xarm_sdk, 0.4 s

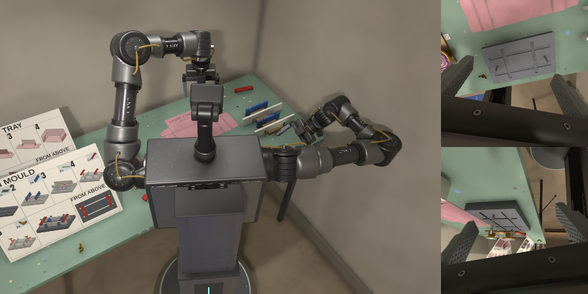R 354 -376 114, -5 68 -73, -91 -33 -24, 110. L 457 -9 338, 0 0 -100, 0 -100 0, 110. Base. Camera -596 40 1197, 66 -9 -75, -9 -100 3
right.set_servo_cartesian([353.6, -376.5, 113.7, -162.0, 39.5, -58.5])
right.set_gripper_position(850)
left.set_servo_cartesian([457.1, -8.7, 338.1, -179.9, 0.0, 0.0])
left.set_gripper_position(850)
base.move(0.0, 0.0, 0.0)

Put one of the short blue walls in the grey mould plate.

right.set_servo_cartesian([369.9, -284.1, 111.8, -144.8, 21.0, -6.2])
left.set_servo_cartesian([457.1, -8.4, 337.8, -180.0, 0.0, 0.0])
base.move(0.1, 0.0, 0.0)
